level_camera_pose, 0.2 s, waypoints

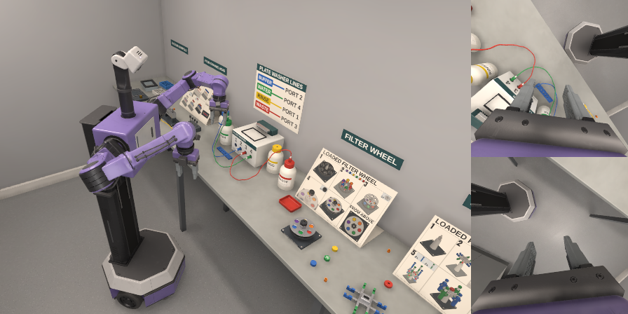R -158 791 1032, 2 100 8, 98 0 -22, 56. L -52 789 1497, -1 100 -8, -98 1 22, 56. Base. Camera 1108, 3 56 83, 100 -5 0
R460698508502600508598500478056 L487697624499600492402501522056 B500500500

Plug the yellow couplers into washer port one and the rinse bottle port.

R460697508503600509598499478056 L487697625499600492403501523056 B477500523
